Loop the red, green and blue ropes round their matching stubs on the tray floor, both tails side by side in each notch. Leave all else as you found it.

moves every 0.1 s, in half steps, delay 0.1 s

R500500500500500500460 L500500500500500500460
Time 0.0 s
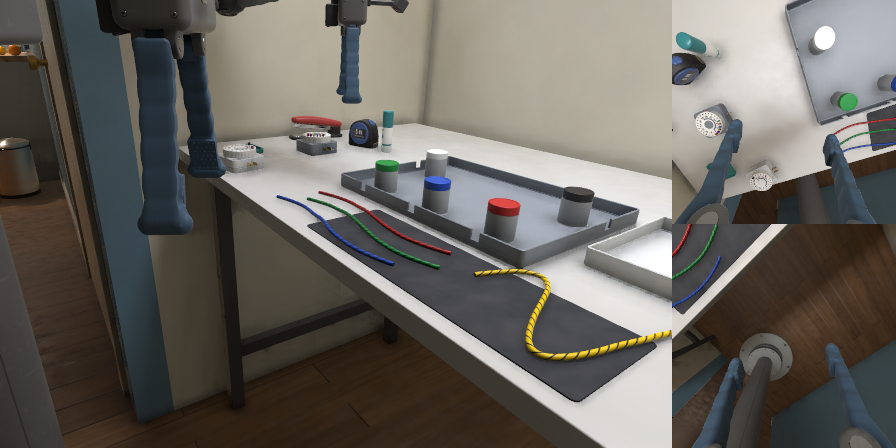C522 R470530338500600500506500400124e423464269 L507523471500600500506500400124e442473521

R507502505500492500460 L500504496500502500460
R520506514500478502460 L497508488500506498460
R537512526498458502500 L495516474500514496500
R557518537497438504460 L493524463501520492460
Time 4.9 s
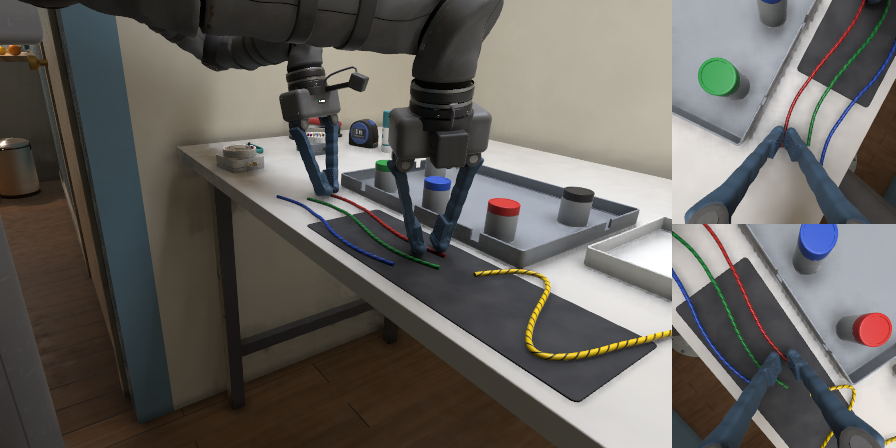C522 R529557377505598519599493510011e447481342 L498558432520597484437500422001e438502511

R498504498533516510500
R498506498525510507500
hold
R496508499508502503500
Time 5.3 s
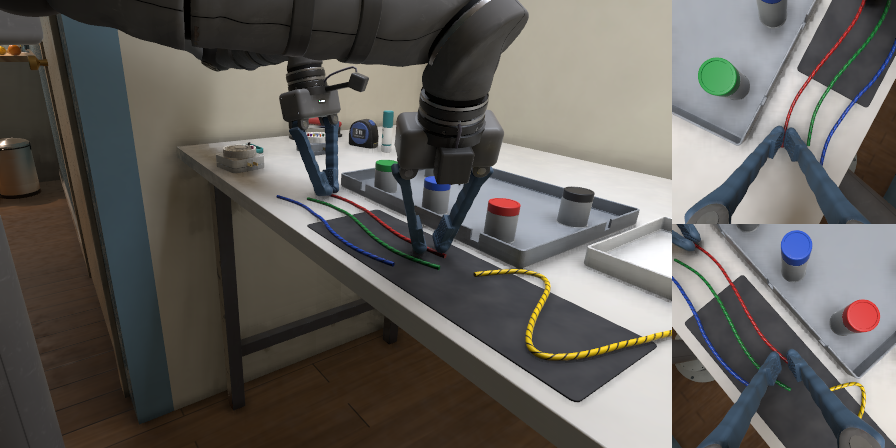C522 R530556377504593535600495500010e446483337 L498558432520597484437500422001e438502511

hold
hold
R496508499
hold
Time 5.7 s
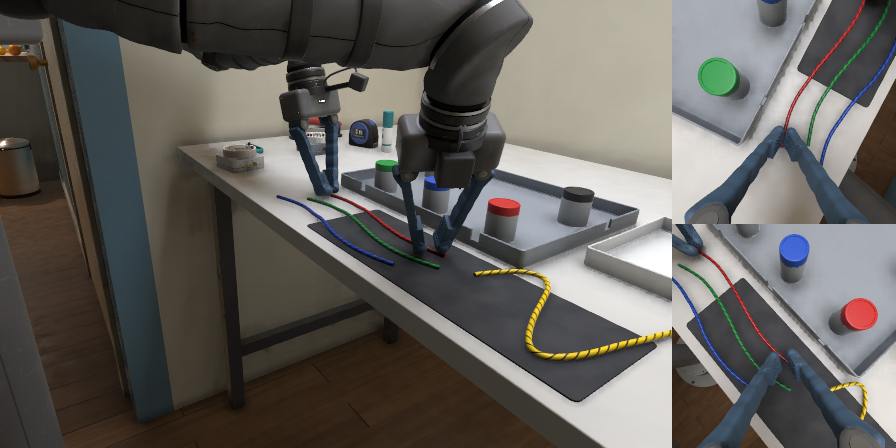C522 R530556377504592538600496499010e446483336 L498558432520597484437500422001e438502510

hold
R496498499500500502507 L500500500
R496490499 L500496500
R496480499498498502500 L500492500
R496472500498496500500 L498490502
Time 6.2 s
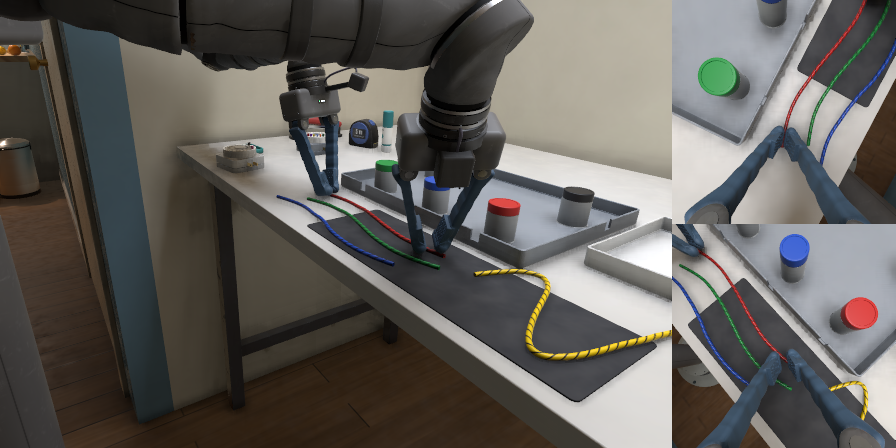C522 R529556376504593538600496499010e446484335 L498558432520597484437500422001e438502510

R495472509496490499500 L495490507
R492480513492482499500 L488490516
R485486526486470498500 L479492527
R480490535481458494500 L470492536
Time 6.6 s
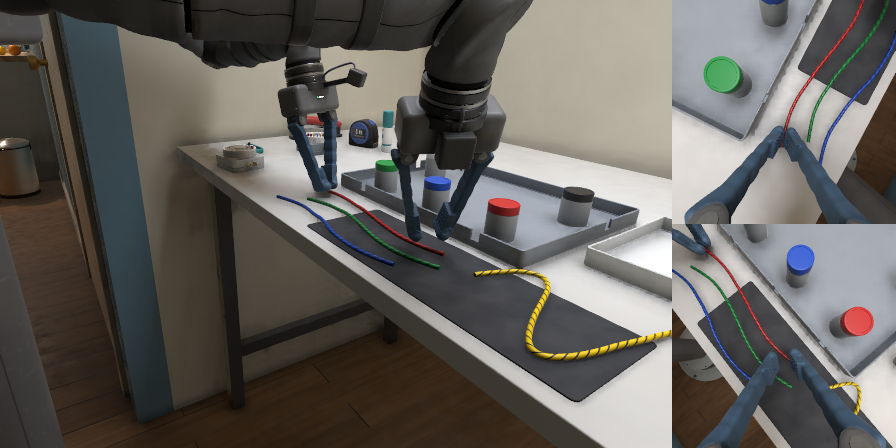C522 R529552377502594535600496505017e446483335 L497556433520597484437500422001e438501512

R475492543477448491500 L461494545
R473496546474442489500 L458494550
R472496550472438487500 L456496554
R472496550472438487500 L456498554
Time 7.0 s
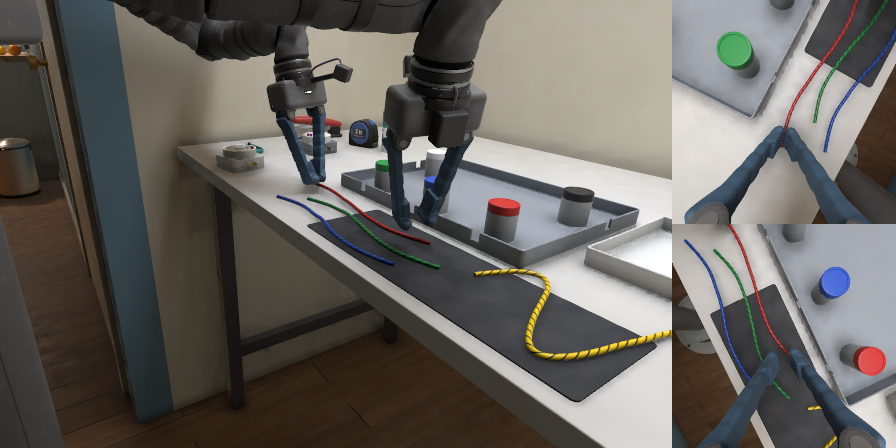C522 R525551384498597524594494532017e447479343 L492555440520597484437500422001e433497518

R476498547474440487500e494488547 L458498550
R477500545476444489500 L461498547
R482500536483454490500 L468500538
R503500494504512503500 L498500500
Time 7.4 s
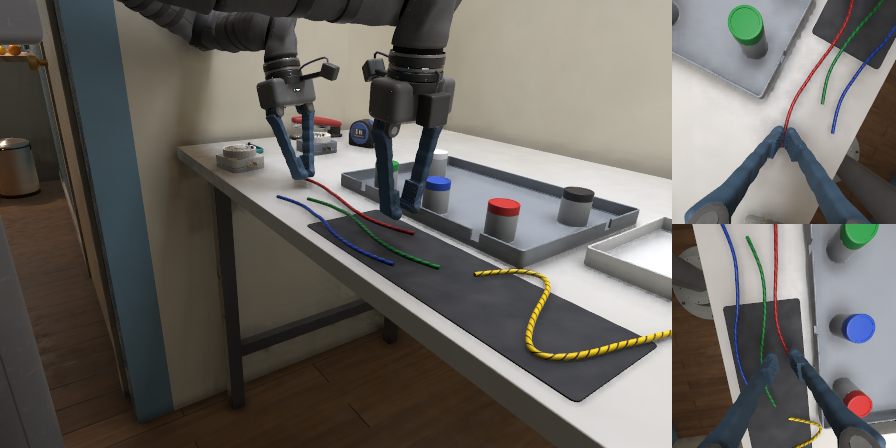C522 R522551391499600509579495561017e446478351 L487555445520597484437500422001e427492525

hold
hold
hold
R502500498502504500500
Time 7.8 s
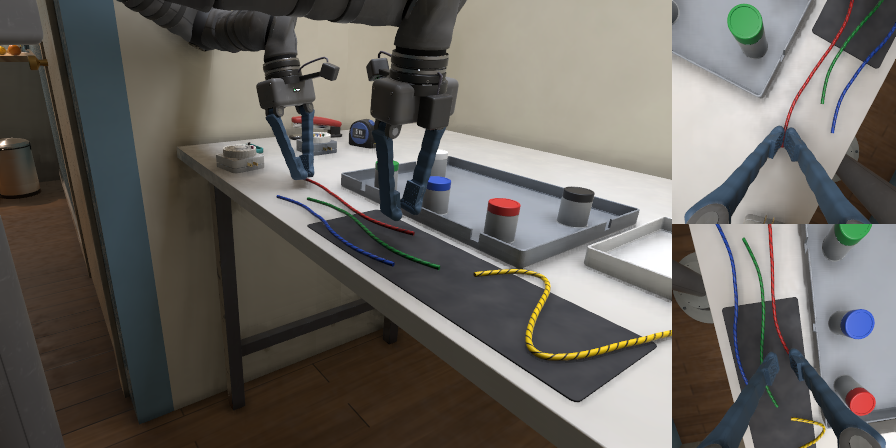C522 R522551390498599513583495555017e446477351 L487555445520597484437500422001e427492525

R498500502 L499498504502500502500
R495500509500496498500 L491494511505500507500
R488500520498492498500 L483490522512502515500
R484500532498486498500 L472484536519502524500
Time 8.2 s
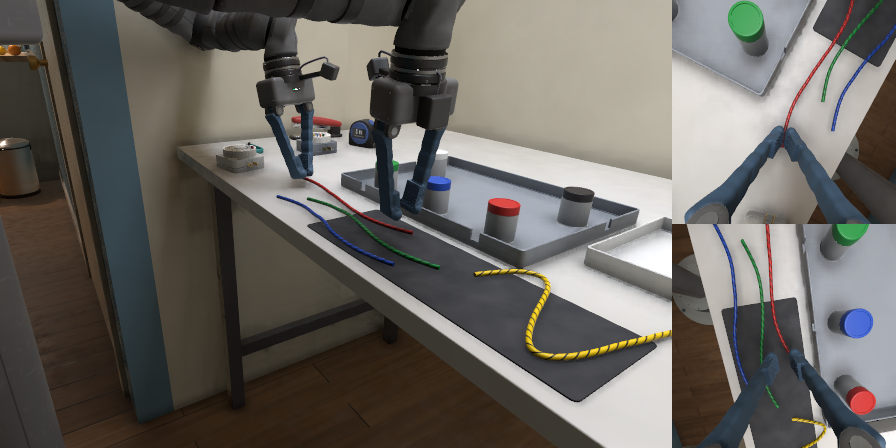C522 R522551390499599513583494555017e447478350 L486555446518597485437500422001e427492525

R479502541496484497500 L465478545524504529500
R478502547496482497500 L460474551526504533500
R477502545496482497500 L462472549526504533500
R481500539496484497500 L465474545524502531500
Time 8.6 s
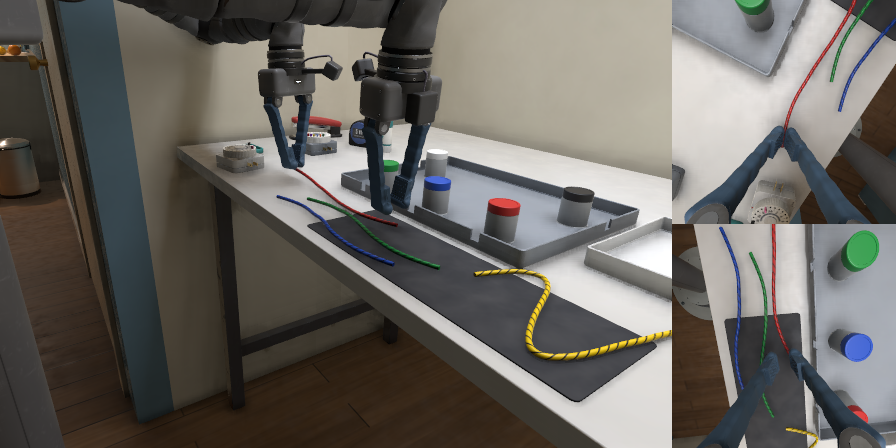C522 R519551397499599511579494562017e446479351 L481552453504600497436500423001e431488524

R484500532498488496500 L472480536519502526500
R489500522498492498500 L481486525514502518500
R494500513
R497500506 L495496507
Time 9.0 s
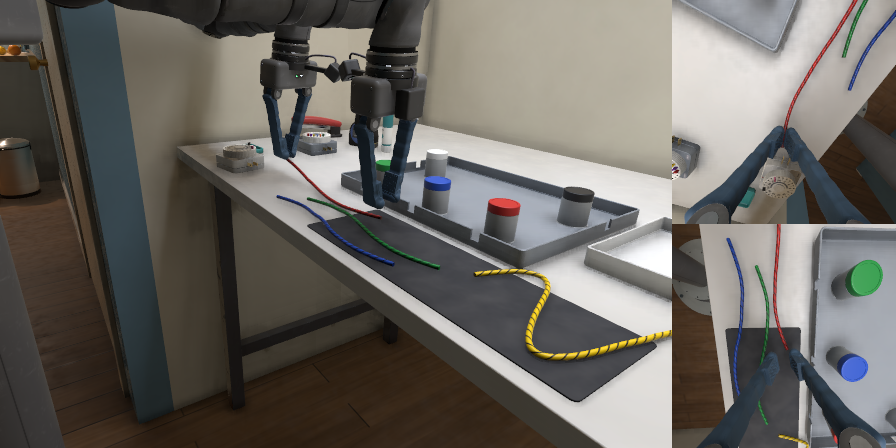C522 R517551401500600509574494567017e445480353 L477549458491599507435500424001e435485523

hold
hold
hold
R497508508498492498500
R496516515498486496500
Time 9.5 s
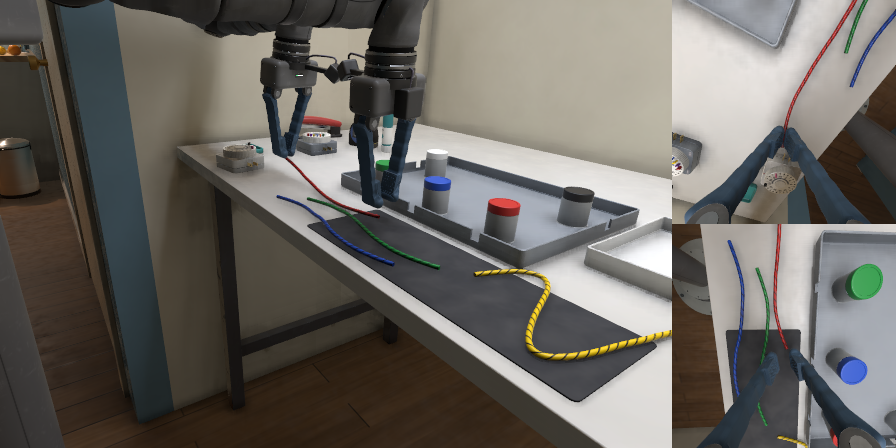C522 R517551402500600509574494567017e445480354 L477548459490599509435500424001e436484522

R494528517497484494500
R496536515497486494500
R497536510
R499530506498496498483
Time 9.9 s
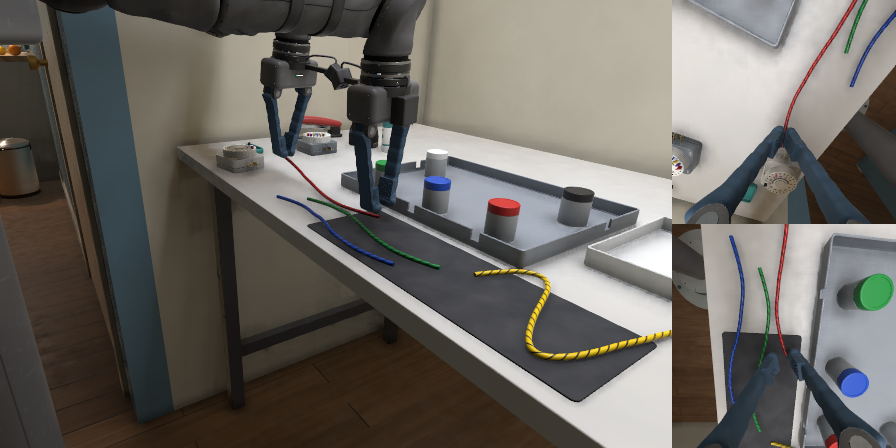C522 R516554404501600507569494572017e444481356 L477548459490599509435500424001e436484522

hold
R500510500
hold
R500500500 L500498500
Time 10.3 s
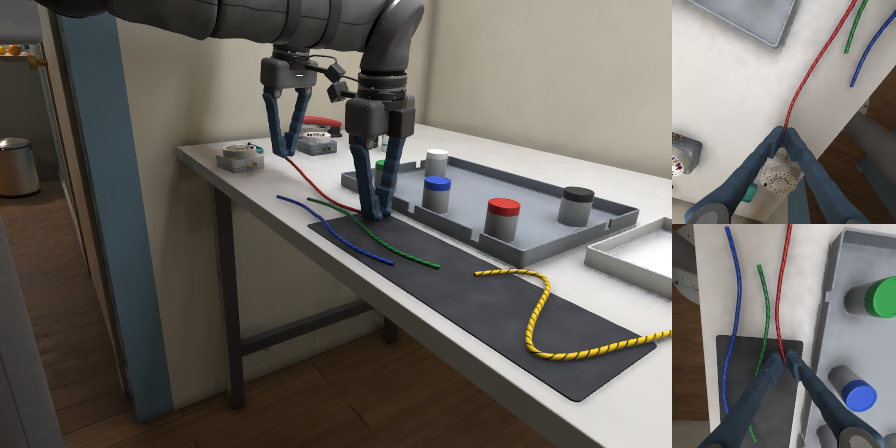C522 R516558405502600506567494574000e443482359 L477548459490599509435500424001e436484522

R500488500 L500486500
R500472498 L502474500
R501454492500512502500 L505466493498496498500
R504442481500526504500 L510464485495492495500
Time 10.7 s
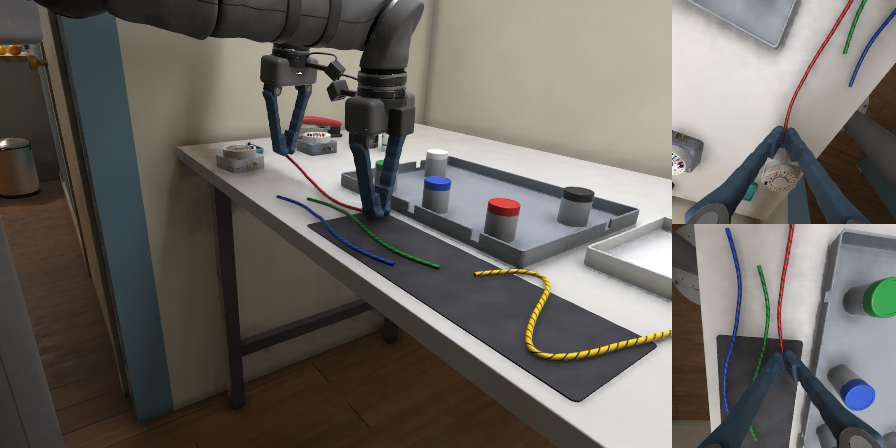C522 R516557405502600506567494574000e444482358 L477547459490599509435500424001e436484522

R506440465499548508500 L519468472491484489500
R508442453499568510500 L527474458486478486500
R511448442499580512500 L536480447484472482500
R513452438502588514500 L543484440483470478500
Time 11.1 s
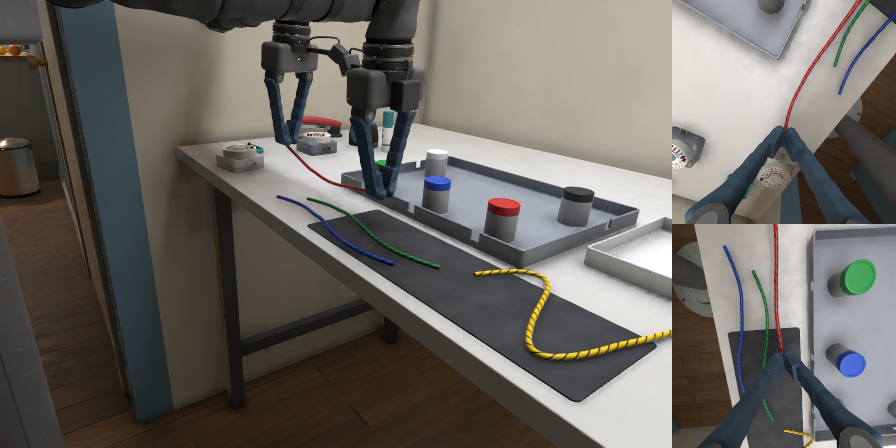C522 R517548401500600506581496558000e445480352 L479542455494600504440500420001e437482522

R516454438504588516500 L546484434483466476500
R519454439506588515500 L554480429481462476500e517526476
R523456441508582515500 L563472420481456474500
R527454442512576515500 L572466411478450472500
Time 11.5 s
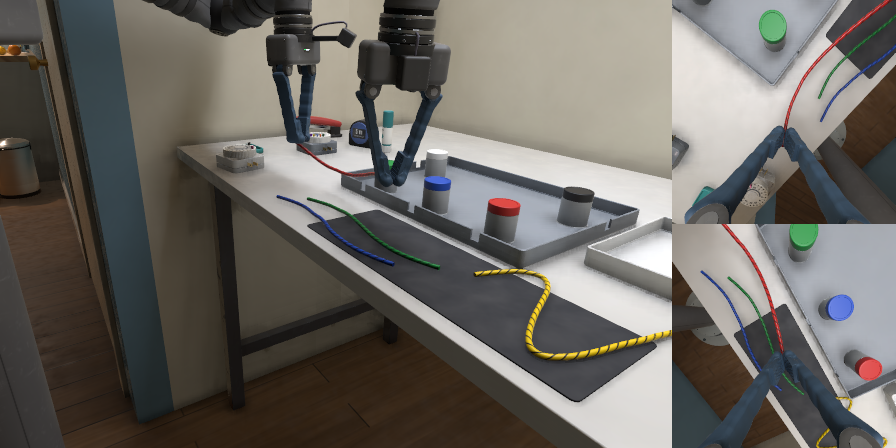C522 R519540391497600509599502515000e447477346 L486539446506600495455498411001e439484520

R533454442514568514500 L581458403478444470500
R538456445518562512500 L590456398476440469500
R542460450517558508500 L596456394478438468500
R545466454519556504500 L602460393478440470500
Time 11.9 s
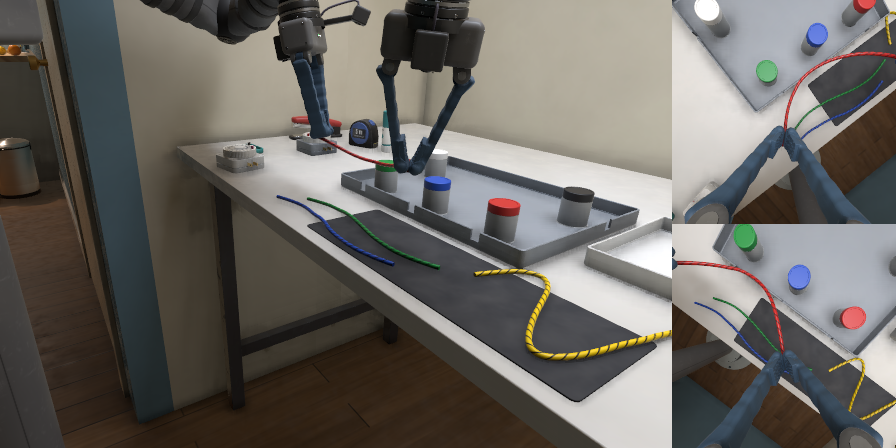C522 R523533382494598518597510477000e449472341 L497533431522597488481492402001e446488512

R550474464518558502500 L604468395481444476500e564528395
R553482471516560500500 L606478398481450480500
R556492477516562498500 L609488400482456486500
R558498483514564496500 L611494404482460488500
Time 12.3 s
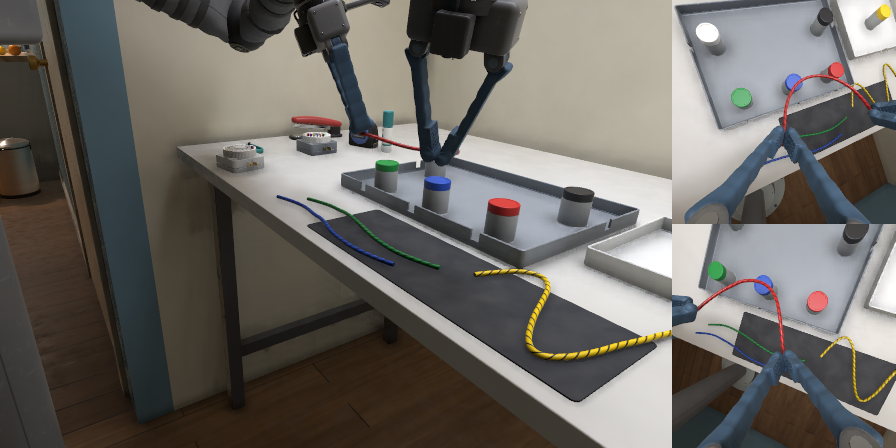C522 R530529376500596528585515449000e449469337 L513528414538591487510482402001e456492496

R557502485511564495500 L608500412483466490500
R555506487509560493500 L599504421485472492500
R545508490507550493500 L583506439487480492500
R535508494505540493500 L567508453491486493500
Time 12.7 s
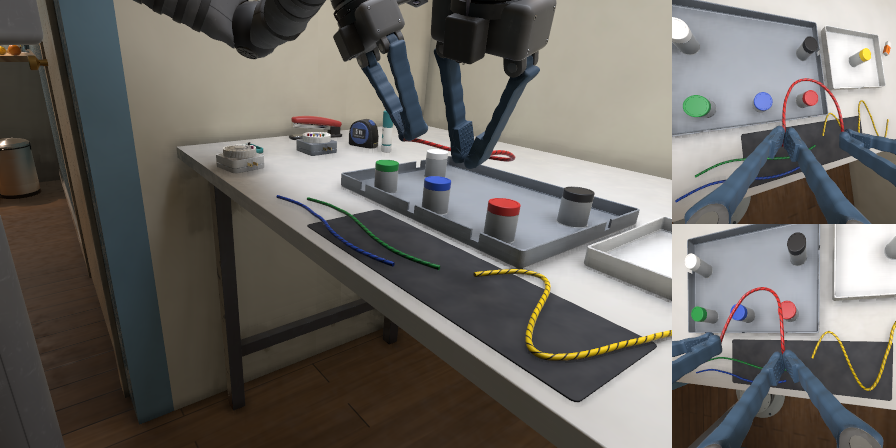C522 R539529373512594532563518425000e449470333 L529527399545588487528472408001e463494479

R524506495503528496500 L547506470493492495500
R516502498 L528504482
L515502492
hold
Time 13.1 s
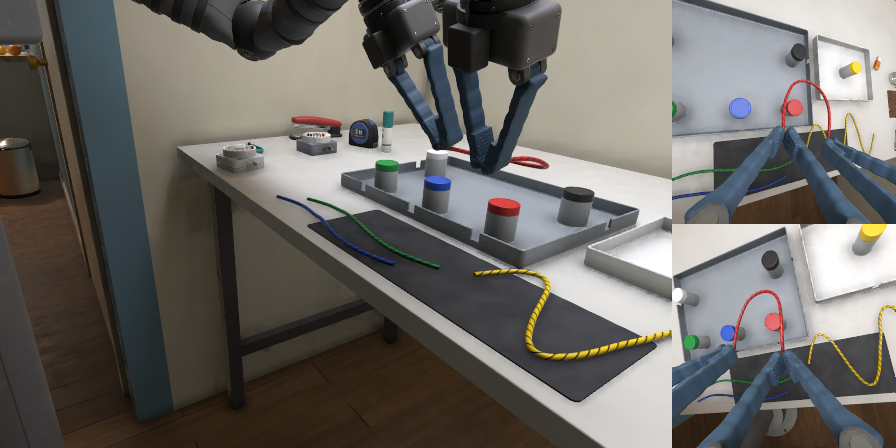C522 R543530372520593532549518415000e449472331 L538528393548587487534468411001e465494470

R502500500500502498500 L502500498500500498500
L500500500500500498500
hold
hold
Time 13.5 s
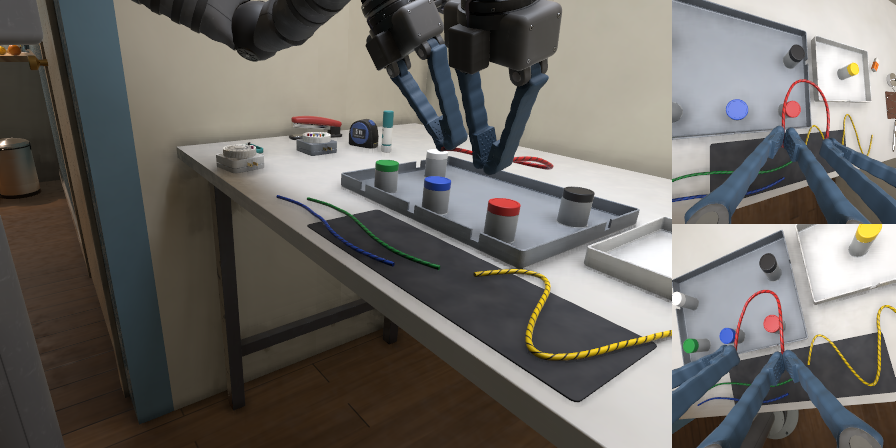C522 R544530372521593531548518414000e449473331 L539528392548586486533467412001e465495470

hold
R498518500500502502500 L498516496495504509500
R494538503500504502500 L493536493492510519500
R489566505499508504500 L489562489486516532500
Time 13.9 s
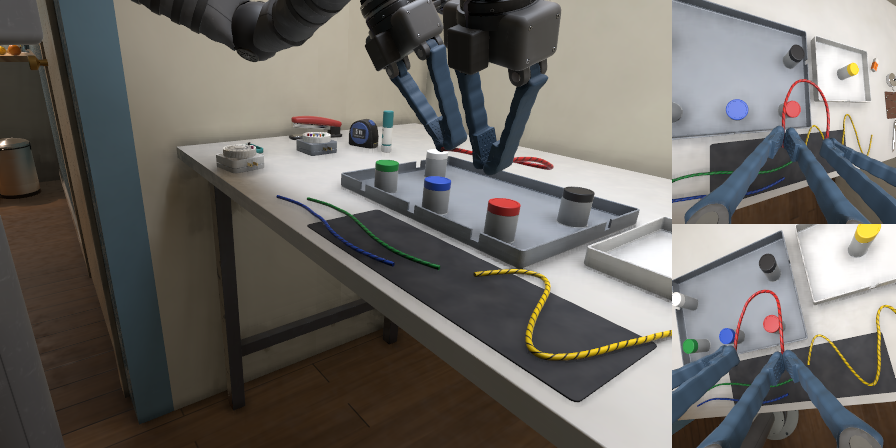C522 R544530372522593531548518414000e449473331 L538529392548586486533467412001e465495470

R485584508497514506500 L484578488481524543500
R479590511495520509500 L480580488480528547500
R472586516494524513500 L479574493480530547500
R464568523492532517500 L477560497483532542500
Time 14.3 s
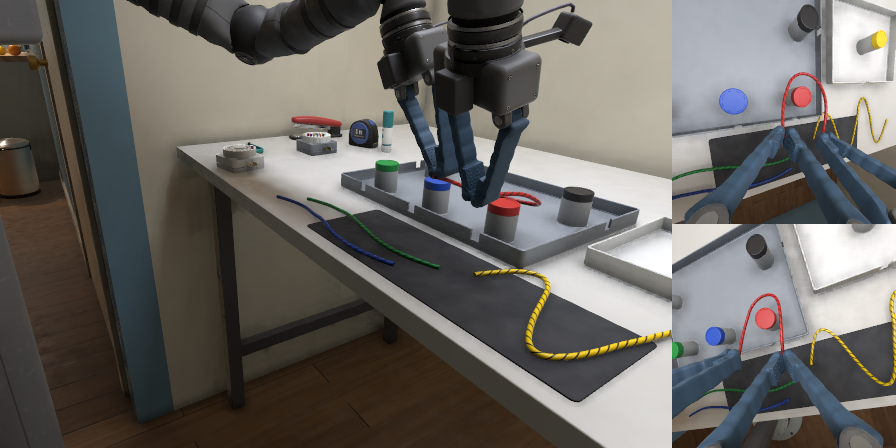C522 R542542373520594529542518411000e448478333 L536539391528593475530467411001e464496469

R458554531490536519500 L476546503484532536500
R462542535492532517500e495508529 L479532507485528528500
R470538532494524513500 L483520508485520522500
R480534521495512505500 L489512507486514518500
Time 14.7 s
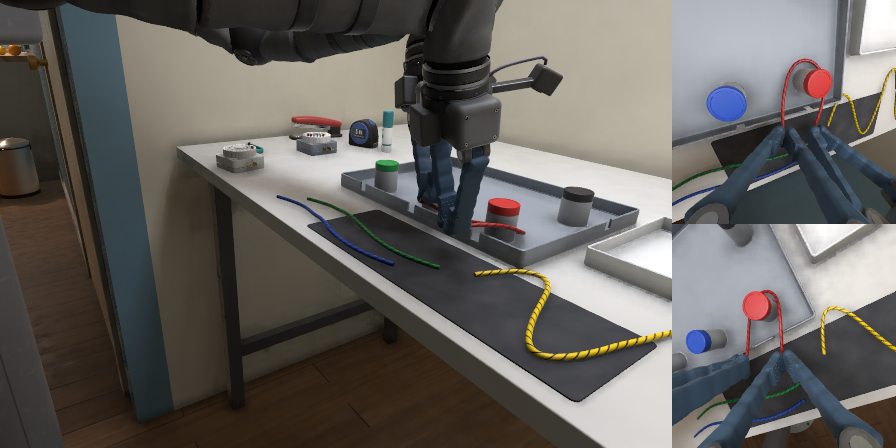C522 R536551377516596522524518405000e447482337 L533548391503594465522465409001e465496464

R489530511494500501500 L494508503488508514500
R497522494487482494500 L499504494489500511500
R504514481482466488500 L504502483491494507500
R509508473480452484500 L507500479495490505500
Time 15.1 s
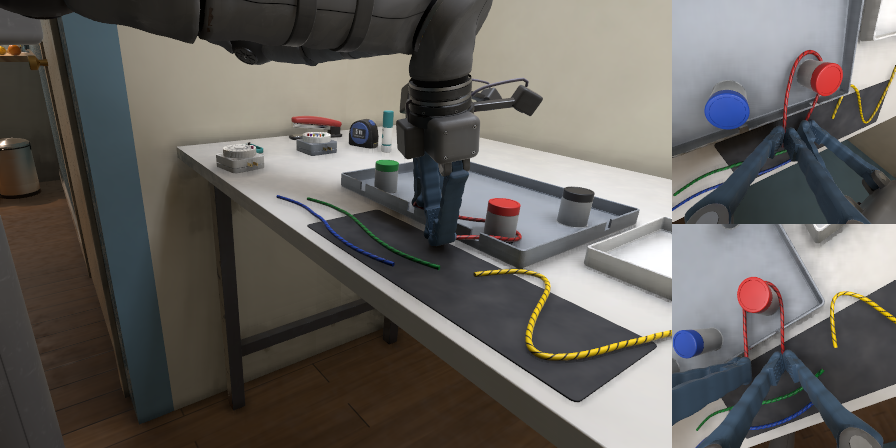C522 R534556379515597518521514403000e446483339 L532549392492591458521461410001e465496462

R514504468480446482500 L509500477498488502500
R517502472484444482500 L509498479500486500500
R519500473484442482500 L510500481502484500500
R519500473486442484500 L510500481502484498500
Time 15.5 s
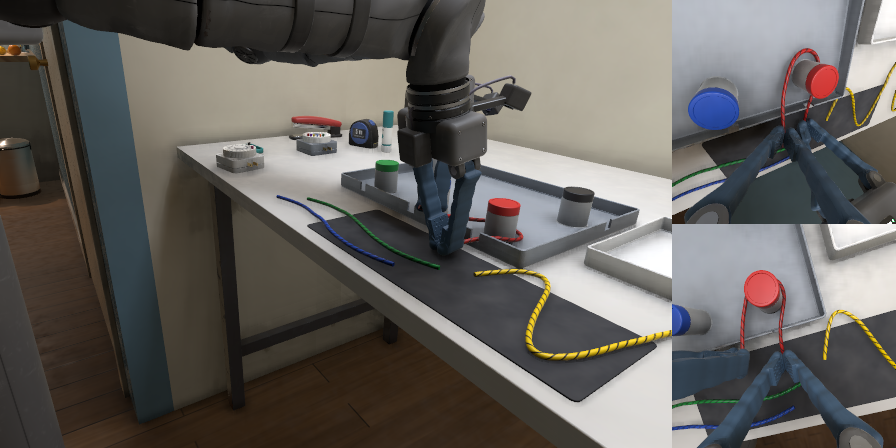C522 R535557375519597512547502412000e446485336 L533549388493590456527459413001e466496460

R521500475488440483500 L508500481502482498500
R523498475490440485500 L508500483504480498500
R523498477492440485500 L506498485506480497500
R522498483495446489500 L507498489506482497500
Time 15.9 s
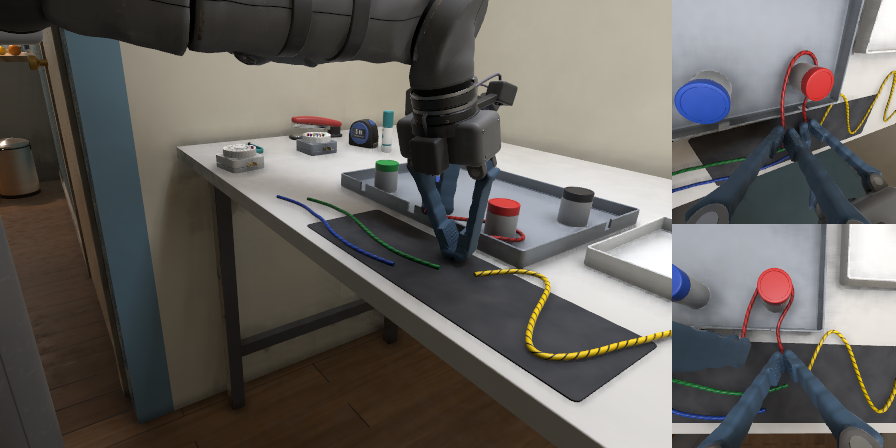C522 R538557371524596512572491431000e445485333 L534549385498590457534460415001e466496459

R518500486497454490500 L505498491506484497500
R513498492499468494500 L503500496504488498500
R509500495500480496500
L500500500502496500500
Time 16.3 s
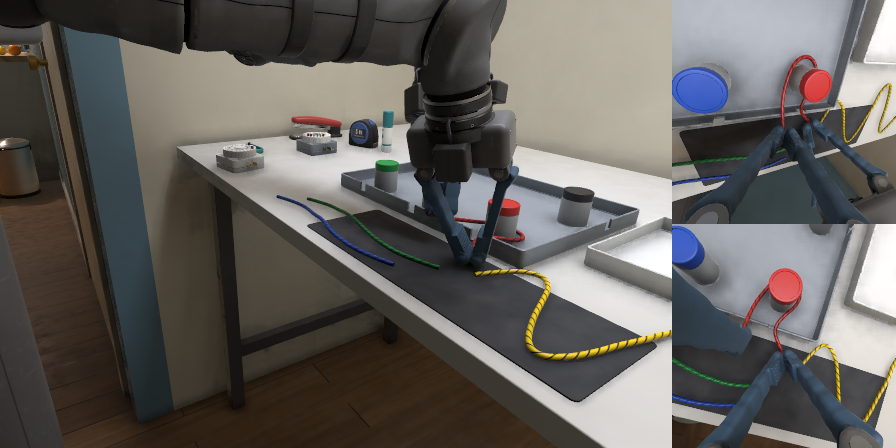C522 R541557369525595516587485453000e446485333 L535549384503591460542462417001e465496459

hold
hold
hold
hold
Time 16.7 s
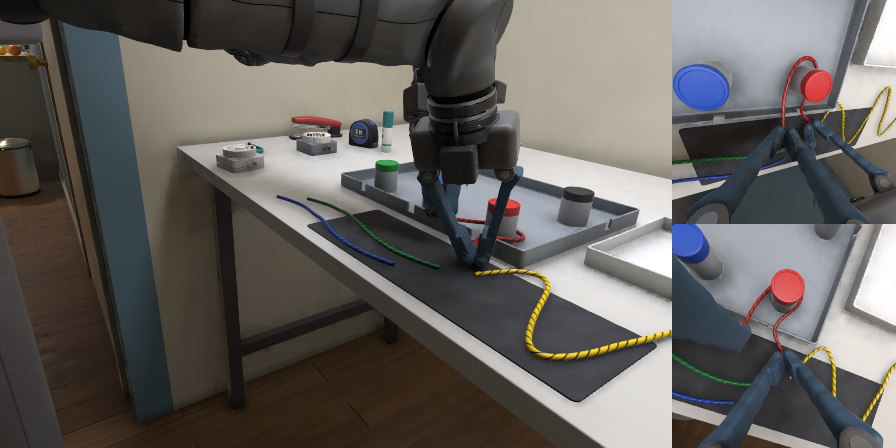C522 R542557368525595517589484456000e446484333 L535549384504592460543463418001e465496459

R500500500500500500513
hold
hold
hold
R500492498
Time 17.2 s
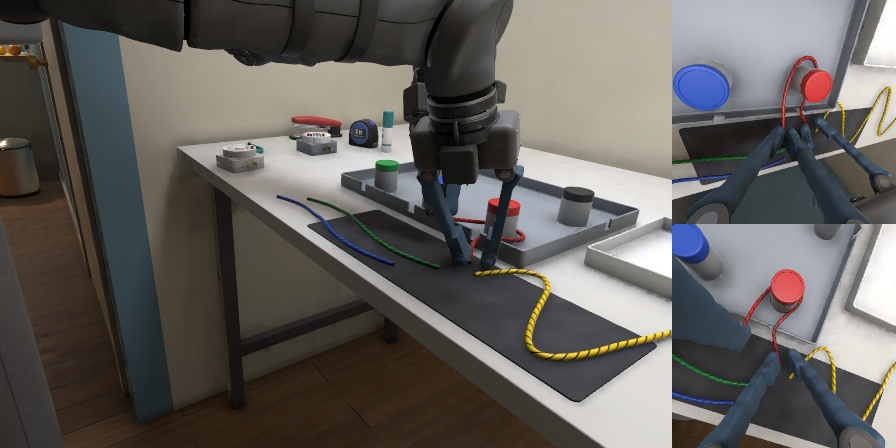C522 R542557368525595517589484456013e446484333 L535549384504592460543463418001e465496459

R497482494502500504500 L502500498502498500500
R498470484506498503500 L505500491504490501500
R499460472510496503500 L512500480506478503500
R507460455512492499500 L518500468506462503500
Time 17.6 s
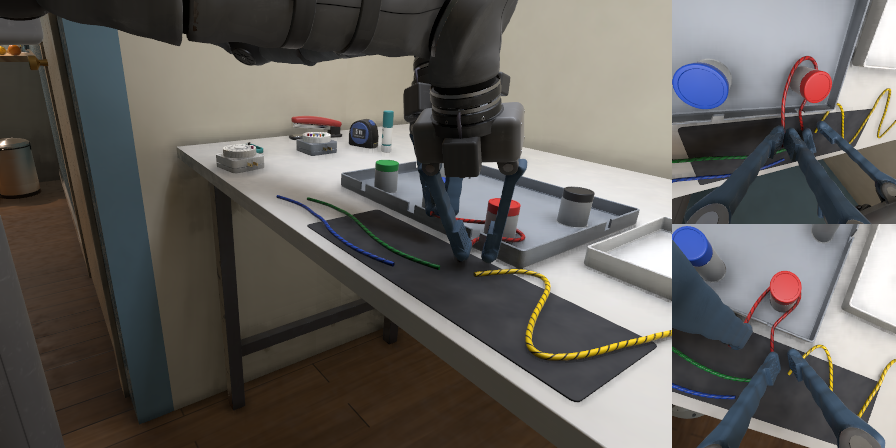C522 R542554367524595519589486456013e446483332 L535549383504592462545464418001e466496459

R515466440511488495500 L527500456504446503500
R524474431511484491500 L530500452502442504500
R529480428511480489500 L532502452500446504500
R528484432508482487500 L527508460499458506500
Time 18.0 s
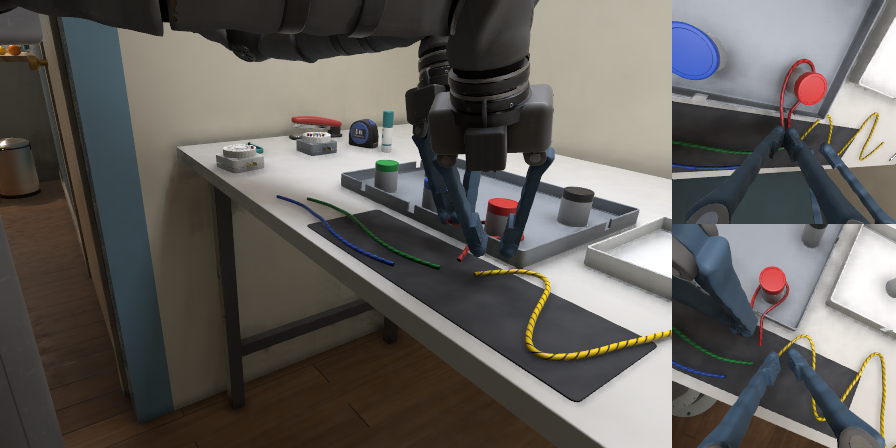C522 R544549358526593526591486461013e446483324 L539549377512593466566467432001e467494453

R524490447504484487500 L517520474497474508500
R515494462501490490500 L506526487497496508500
R509498479499494494500 L496526500495518509500
L488520514497540508500
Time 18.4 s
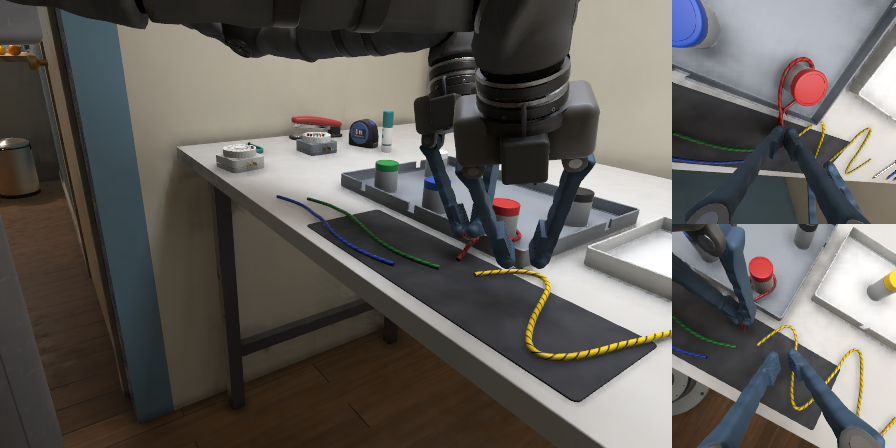C522 R547547350529591531593481469013e445482320 L541552373511594467575470441001e467493445

L481514523499556506500
L479510527502566502500
L479508529506570497500
L481506528507570493500
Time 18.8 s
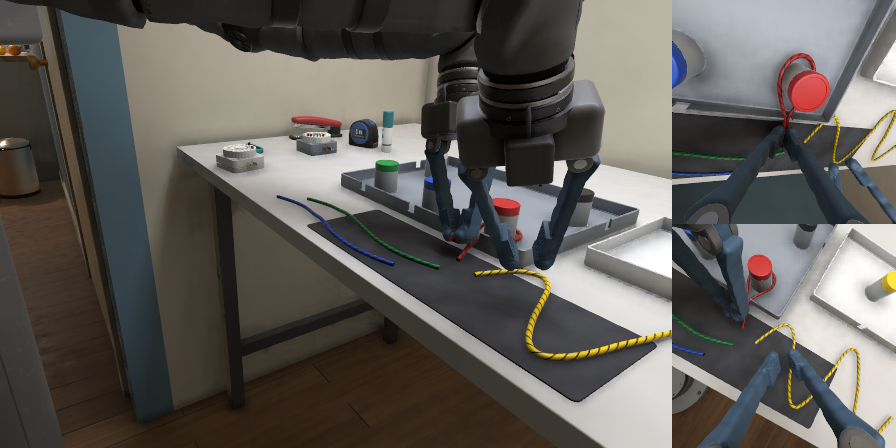C522 R547547349529591531593480469013e445482320 L539554376499594465556472422001e468490442

L481506528507570491500
L485508526507560489500
R500500500 L490508519506542487500
L497506508506518485500
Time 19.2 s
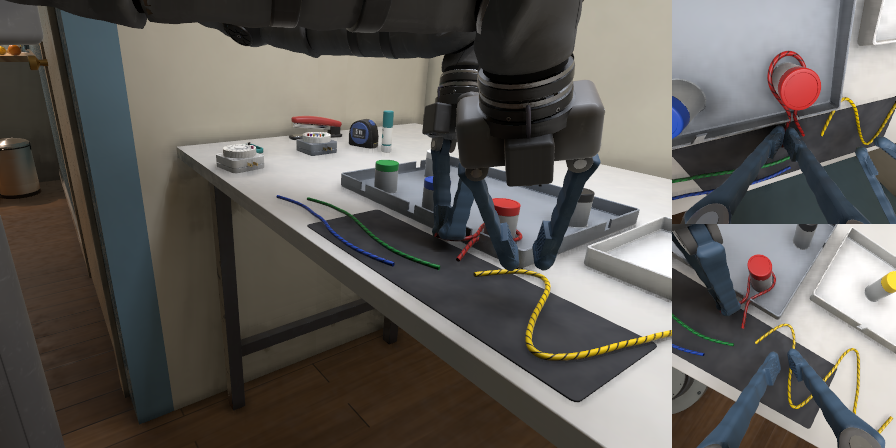C522 R547547349529591531593480469013e445482320 L537555380492595470524472407001e468488440

L504506500504492487500
L507504493503480490500
L507502493501480494500
L503502494500486498500
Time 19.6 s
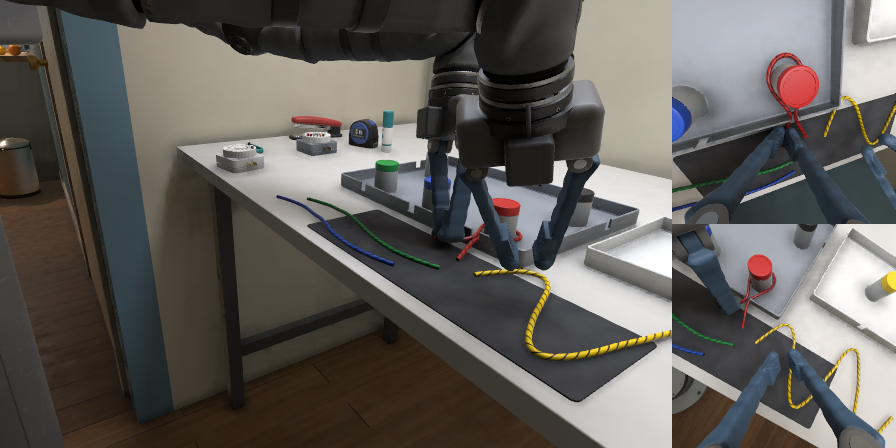C522 R547547349529591531593480469013e445482320 L537556380499596472523473407001e467492444

hold
L502500498500496500500
hold
hold
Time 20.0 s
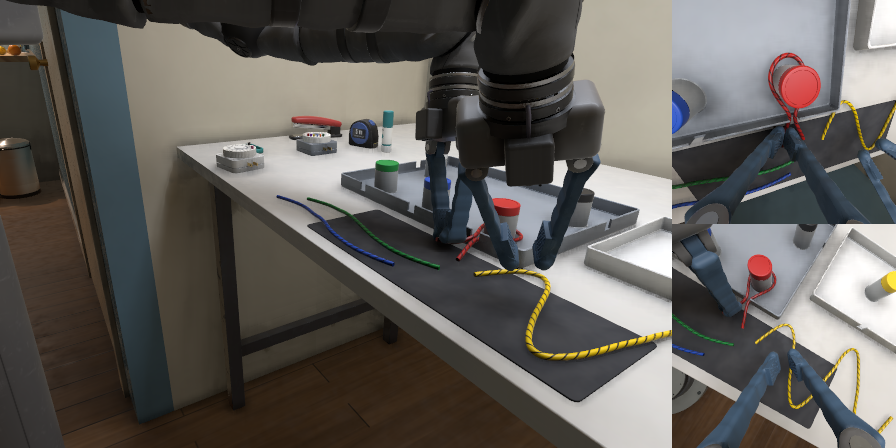C522 R547547349529591531593480469013e445482320 L537556380501596472527473408001e467493444

hold
L500500500500500500512
hold
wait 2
L500498500
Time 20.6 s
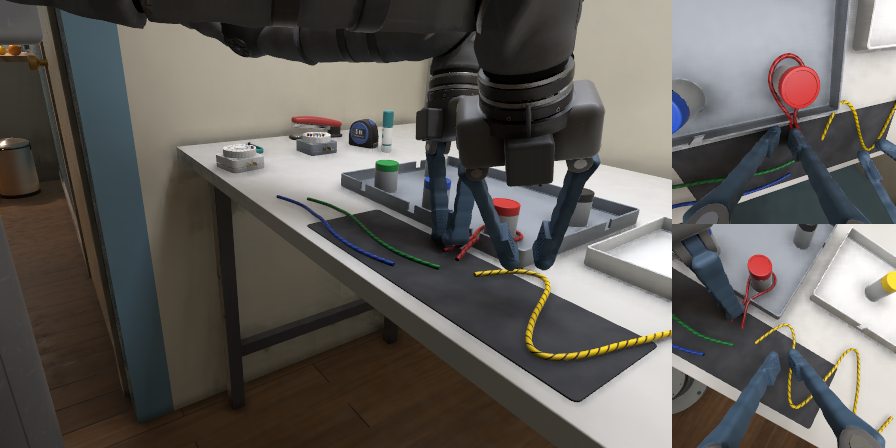C522 R547547349529591531593480469013e445482320 L537556380501596472527473408013e467492444

L498488498
R500500500500500500506 L494476497500500500506
L486468498
R498500500498498500500 L476468503502502500500
R495500505496492502500 L464476515504508498500
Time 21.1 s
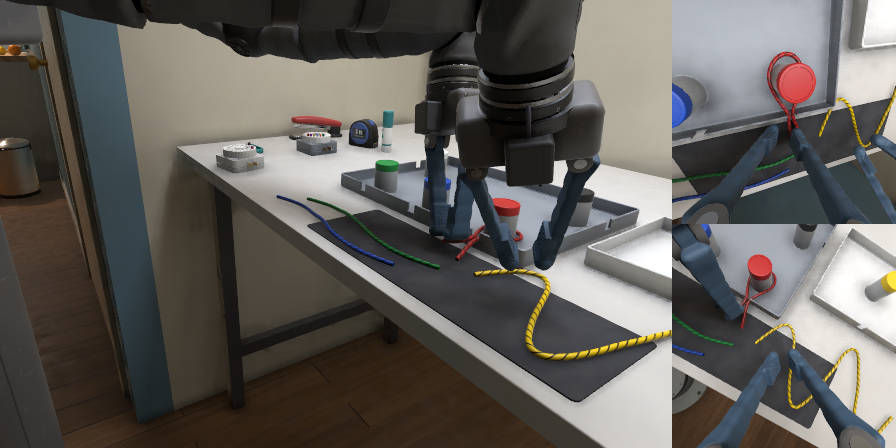C522 R547547349529591531593480469013e445482320 L536553379501596472527473408019e467492445

R489502509494482503500 L453484526505516495500
R482502516490470503500 L441490542509528493500
R474504521486460504500 L432494555511538491500
R467504526480450502500 L420496570515548488500
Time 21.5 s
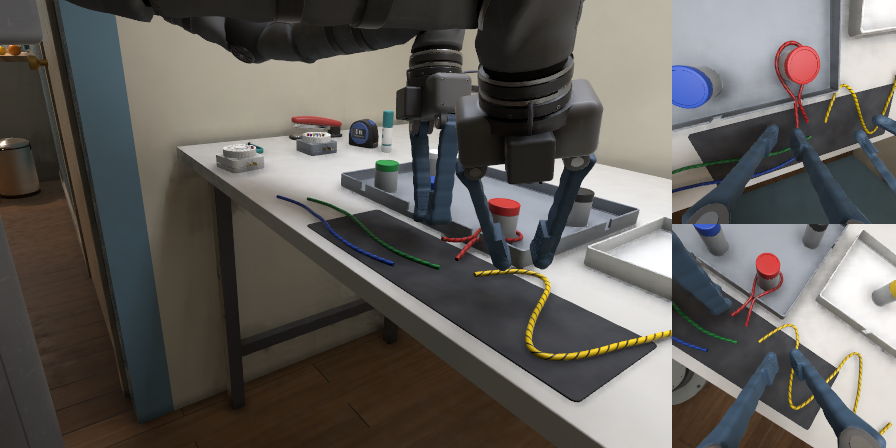C522 R546547350526592530595481477019e446480322 L530550383502597475520475405019e466496454

R460504531476440501500 L412498585516556484500
R456506534472434501500 L407500594518562482500
R454506536470430502500 L403500599518564480500
R454506536470428504500 L404500603517566478500
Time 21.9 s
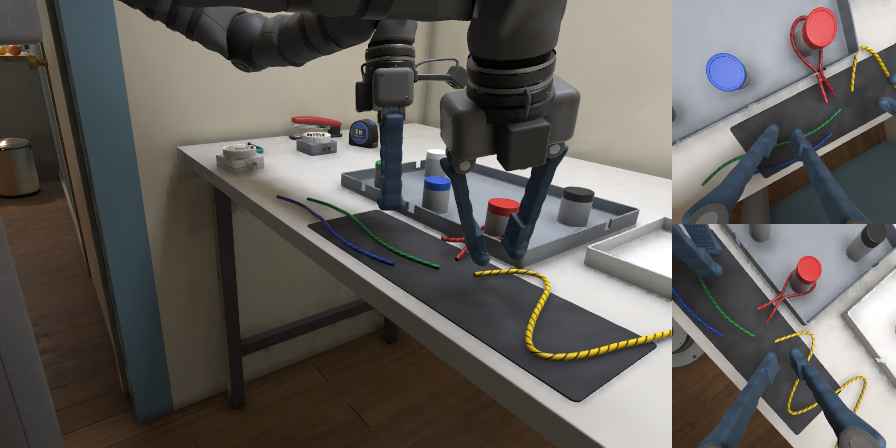C522 R540548355517595526598481508019e447479327 L518549395506598481492482402019e462500471

R454506534470428504500 L404500603513566476500
R456506532472430503500 L411500598511562476500
R461504531474436503500e502494532 L418500589507556477500
R469504524478448503500 L434500573506546481500
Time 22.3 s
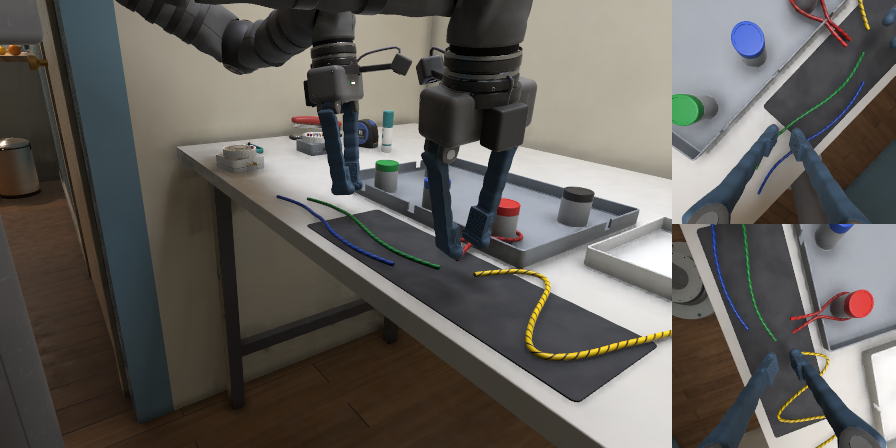C522 R534549360507599515587487547019e448478333 L504549411514598485457493410019e453502491

R476502519482460500500 L449500557504536485500
R483502512490474499500 L466500536503526492500
R489502507494484499500 L479500523
L489500511500508498500
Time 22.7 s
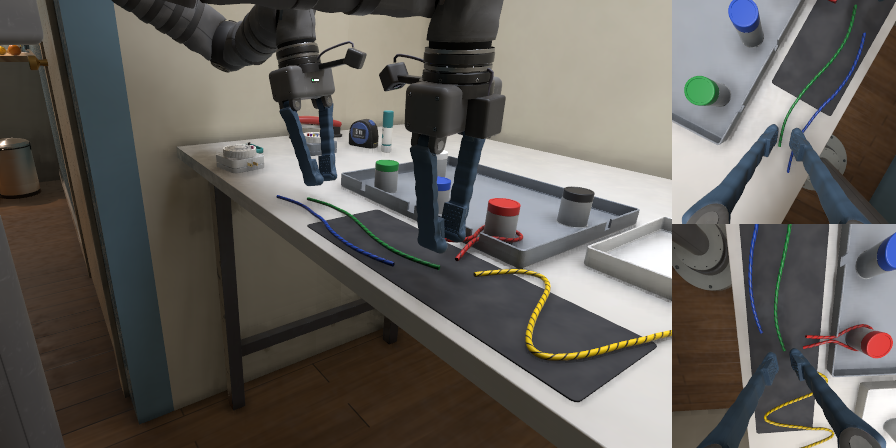C522 R530549364504600506573493568019e448479335 L495549421520597484438500421019e444501504

hold
hold
hold
hold
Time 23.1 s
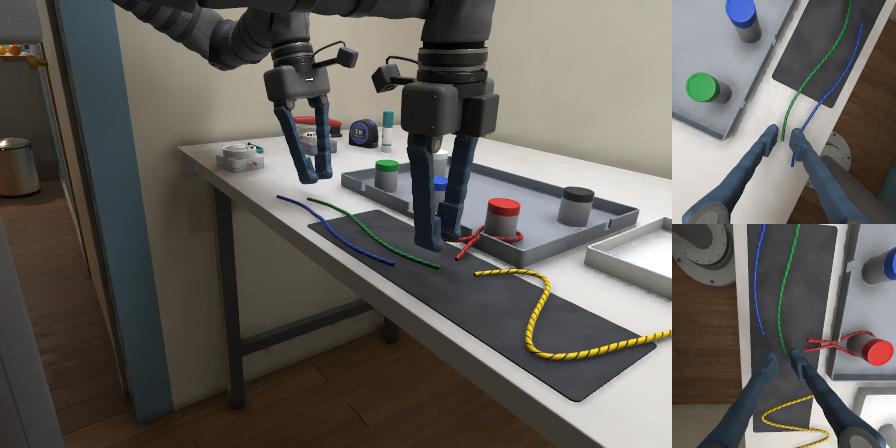C522 R529550365504600505570494571019e447479334 L494549423520596483436500423019e442501506

R500508500 L500508500
R500518500 L500518500
R500534500 L500534500
R500544500 L498544502
R500544500 L498546502
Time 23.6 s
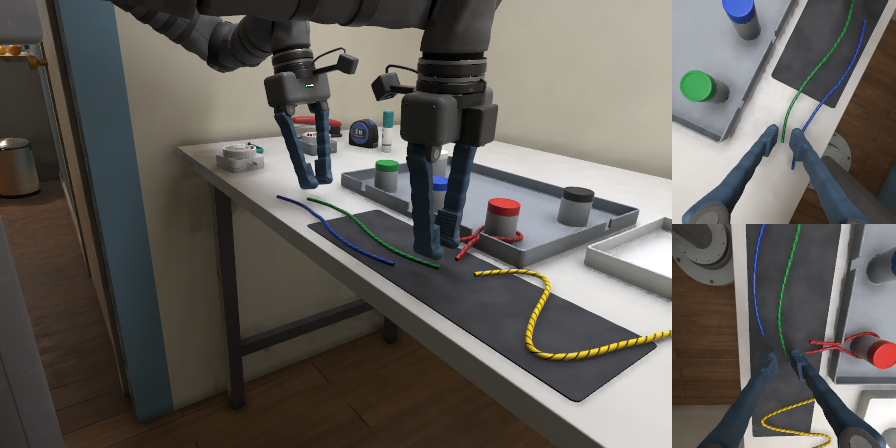C522 R529553364504600505570494571019e447480335 L494552423520596483436500423019e442502506

R500536498500500500481 L498538502500500500481
R500524498
L500512500
hold
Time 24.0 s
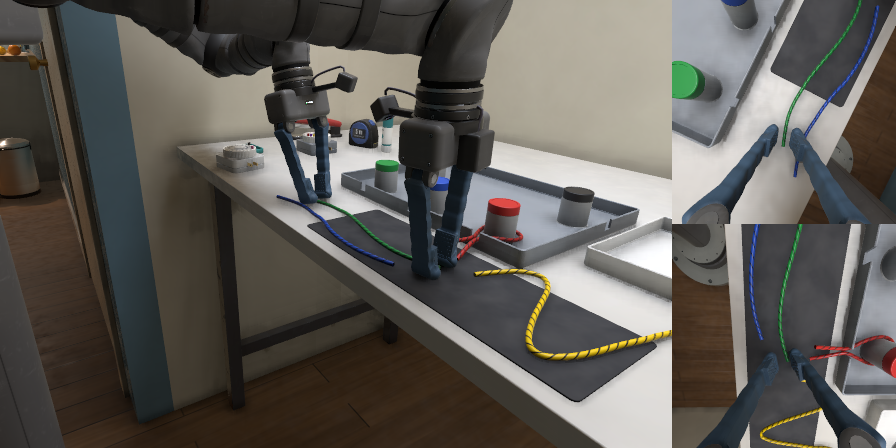C522 R529558364504600505570494571019e447481338 L494558423520597483436500423014e440505506

hold
L500502500
R502500500 L500500500
R502488500 L500488500
R500474500500502500500 L500474502
